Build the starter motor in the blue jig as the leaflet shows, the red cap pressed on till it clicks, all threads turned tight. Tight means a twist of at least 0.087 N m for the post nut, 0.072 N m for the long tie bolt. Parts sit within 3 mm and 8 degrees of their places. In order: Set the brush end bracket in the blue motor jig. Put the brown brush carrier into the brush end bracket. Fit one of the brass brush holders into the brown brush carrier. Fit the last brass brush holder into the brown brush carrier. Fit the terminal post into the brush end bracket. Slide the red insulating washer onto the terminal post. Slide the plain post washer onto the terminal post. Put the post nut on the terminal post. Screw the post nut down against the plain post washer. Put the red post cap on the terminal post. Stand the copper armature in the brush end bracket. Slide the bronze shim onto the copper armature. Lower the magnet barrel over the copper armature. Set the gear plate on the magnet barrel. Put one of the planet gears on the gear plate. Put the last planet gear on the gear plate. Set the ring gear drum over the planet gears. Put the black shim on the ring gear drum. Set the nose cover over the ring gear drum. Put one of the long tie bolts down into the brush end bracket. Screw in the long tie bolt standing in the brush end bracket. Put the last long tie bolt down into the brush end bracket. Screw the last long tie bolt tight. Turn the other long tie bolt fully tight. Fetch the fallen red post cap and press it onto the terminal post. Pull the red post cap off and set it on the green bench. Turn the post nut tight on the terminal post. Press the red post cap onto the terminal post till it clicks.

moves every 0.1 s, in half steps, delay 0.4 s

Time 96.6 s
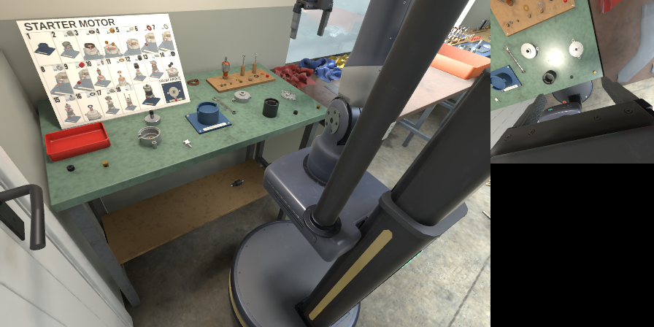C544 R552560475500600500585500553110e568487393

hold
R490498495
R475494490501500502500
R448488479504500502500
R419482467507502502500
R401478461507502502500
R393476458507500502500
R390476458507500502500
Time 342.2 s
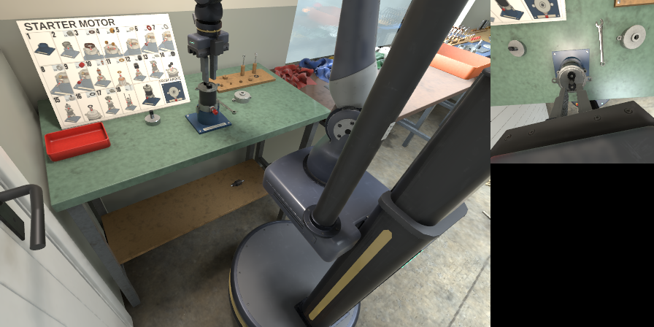C544 R476584433500600500569500572019e543491395

R411544492500484500500
R411560492498486501500
R411568489498486501500
R413572491501486502500
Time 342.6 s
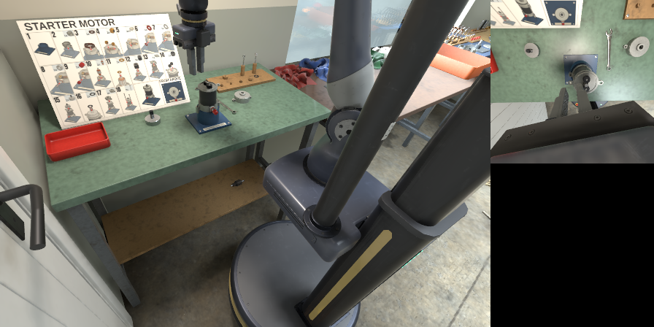C544 R464581431500600500564500577023e538493396

R418570491501488502500
R430564492500490503500
R444556493500492503500
R465538496
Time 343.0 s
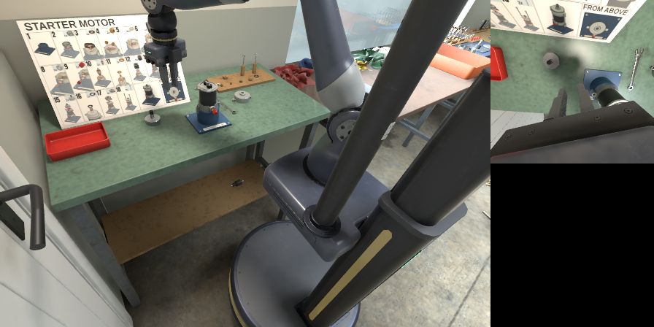C544 R444594429501600499555500584024e520504401

R485524497
R497508500
R502502499500500500500
hold
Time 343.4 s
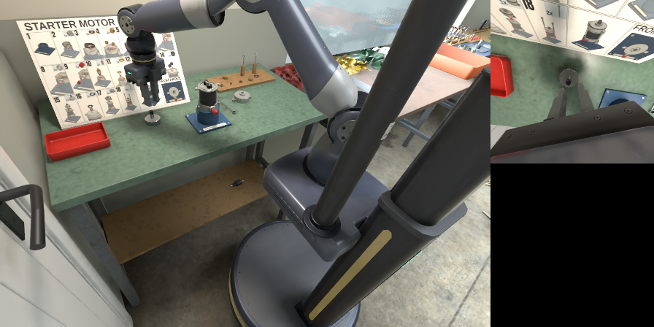C544 R430608427500600500549500587024e506517403

hold
hold
hold
hold
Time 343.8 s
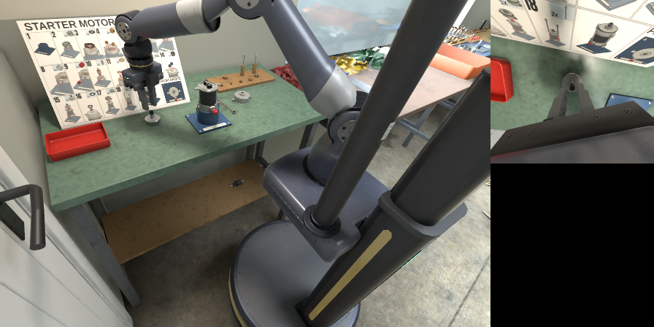C544 R428610427500600500549500587024e503520403

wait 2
R503504500
R504514499498498501500
R503526497
R502534499
R503534497
R503528500
R503516500
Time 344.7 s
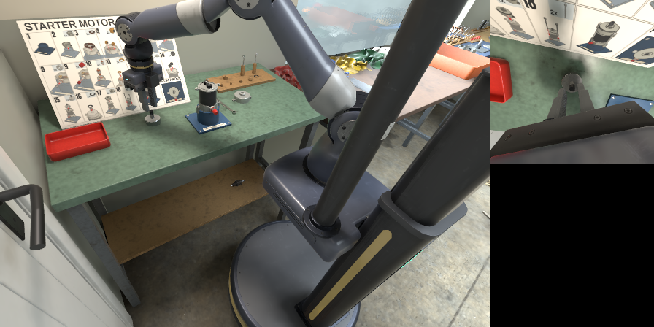C544 R429612427500600499548501588024e503520403

R503508500
hold
hold
R503502500500500500484
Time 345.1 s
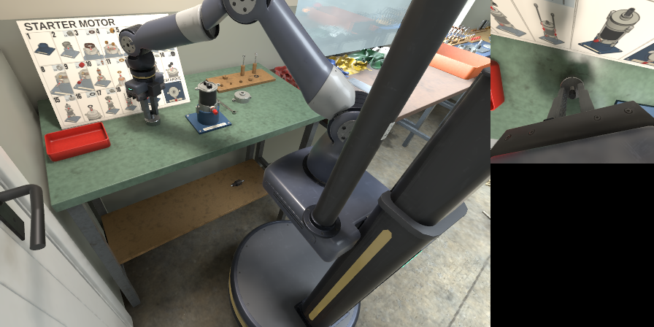C544 R429619427500600499548501588024e501523404

hold
hold
hold
hold
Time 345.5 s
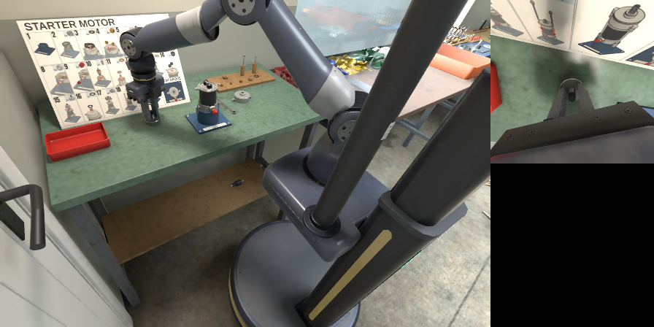C544 R429620427500600499548501588022e501523404

hold
R502494499
R504486499
R513464502500502500500
R525446505500504500500
R546430508500506500500
R563420509500508500500
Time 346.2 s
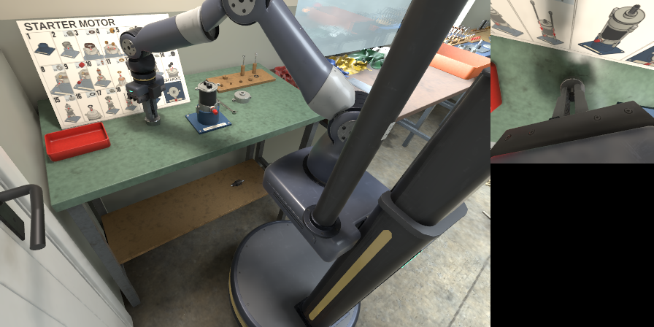C544 R429620427500600499548501588011e501523404

R573412511500508500500
R577412513500510500500
R580412513500512500500
R580414513499512498500
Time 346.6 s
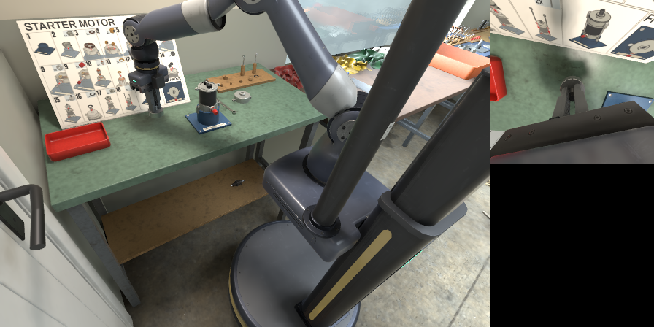C544 R434610428500600499550501586011e507516403

R587422515500514497500
R587438515502514499500
R583464513500514500500
R571486513499512498500
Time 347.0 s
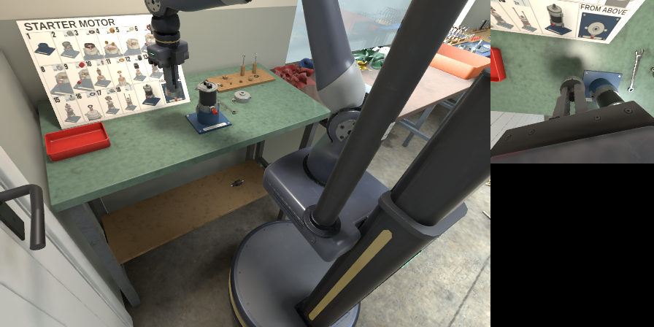C544 R450592431499600499557501582011e523502401

R546502508499508498500
R522508505
hold
R503500500
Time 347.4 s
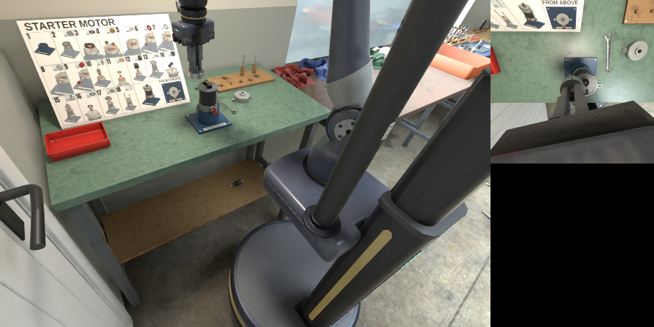C544 R468579434499600499565501576011e539493397

hold
hold
R503498500
hold
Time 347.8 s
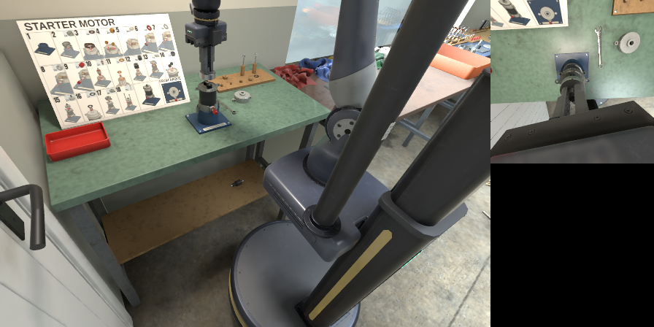C544 R474580435500600499568501574011e543492396

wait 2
R503506500
R503512500
R501516502501500502500
R501514502
R502508499
hold
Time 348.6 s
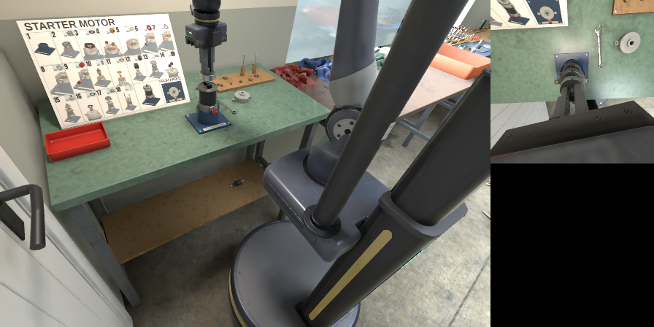C544 R474581435500600499568501574011e543492396

hold
R503498500
hold
hold
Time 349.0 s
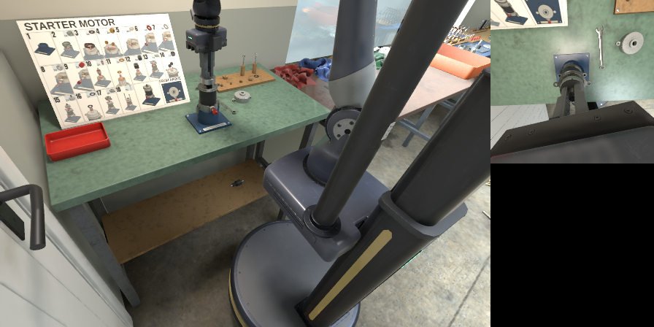C544 R474584435500600499568501574011e542492397

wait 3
R503500500
R502502499499502498500
R502504499
R500508500
R503512500
R503514500
R503512500
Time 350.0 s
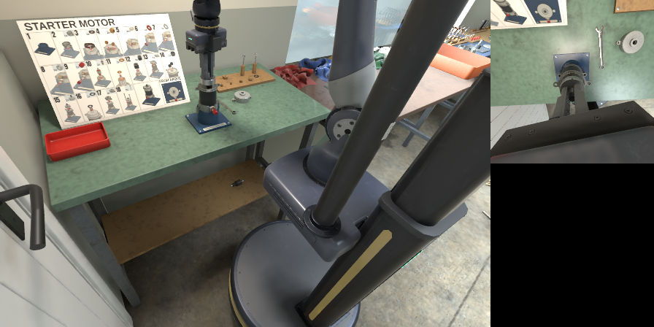C544 R474584435500600499568501573011e542492397

hold
R503502500
hold
hold
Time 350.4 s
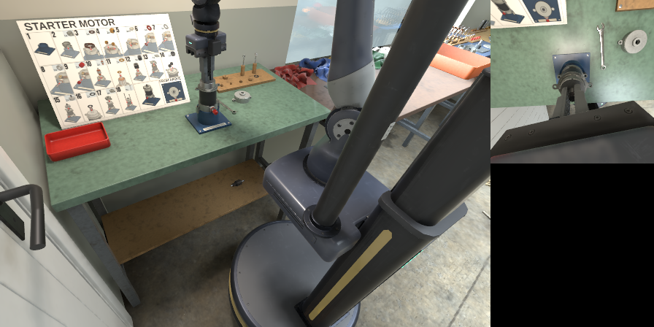C544 R474587435500600499568501573011e541493398

R503502500500500500510
R503502500500500500508
hold
hold
hold
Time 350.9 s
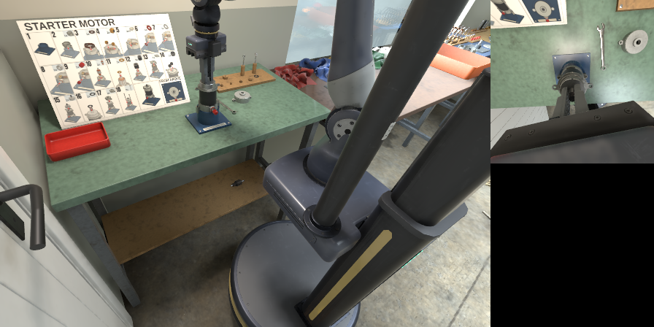C544 R474587435500600499568501573011e541493398

hold
R503494500
R503482500
R502460499
R503444500
R507438508500508500500
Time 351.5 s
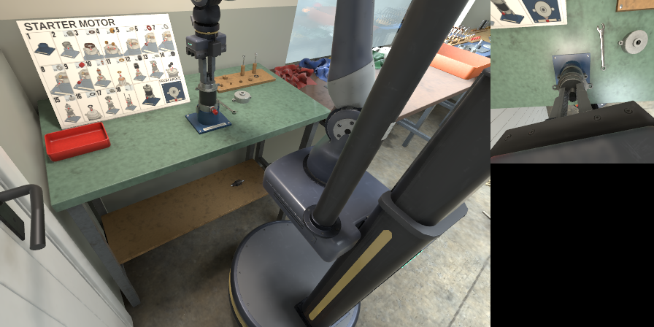C544 R474587435500600499568501573019e541493398

R513440521500520500500
R523458546500544500500
R536476569500566500513
R546492590499586498500
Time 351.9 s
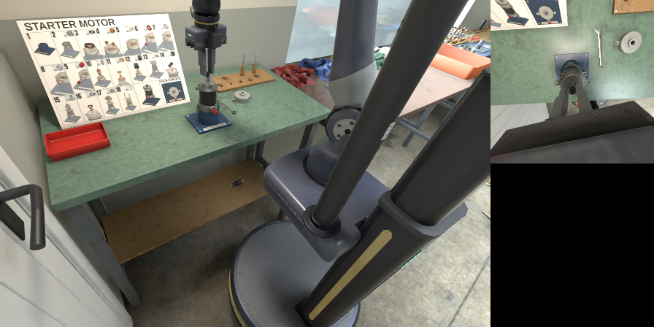C544 R474580435500600499568501573019e543492396

R549506600499596498500
R550522602500600500500
R549534600502600499500
R548546599502598499500
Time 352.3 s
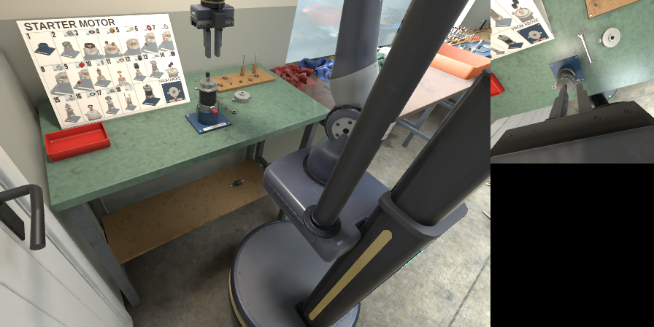C544 R479571444500600499587501549024e546491398

R547552597502598499500
R548554596502598499500
R548554596502596499500
R548554596503594500500
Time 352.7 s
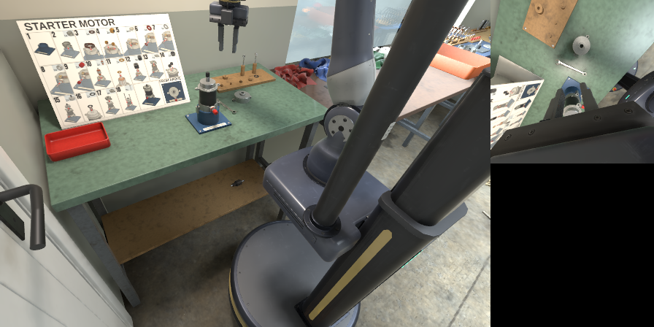C544 R489575466500600498597500477032e545494408

R547554594503592500500
R548554596500594500500
R547552594500592500500
R547552594502590499500
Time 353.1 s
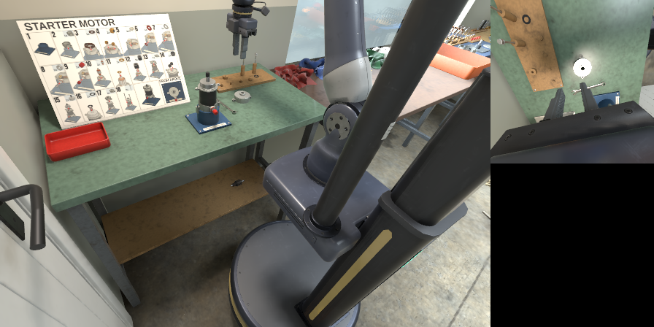C544 R499587488500600498557499418032e543501422

R545552593502586499500
R541550581502576499500
R532546565503562500500
R520534541503540500500
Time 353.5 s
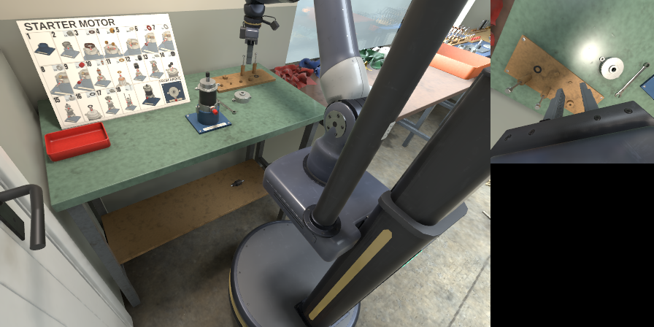C544 R509599509499600498490498401032e544511438

R510520521502520499500
R504508505
R502502499
R500498497501500502500
